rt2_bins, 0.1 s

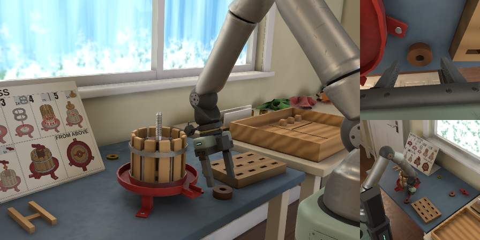R 30 -361 49, 0 34 -94, -100 0 0, 78. Base. Camera 787 207 434, -70 -67 -23, -70 71 3

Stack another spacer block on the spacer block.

0 128 129 125 128 128 128 75 128 128 128
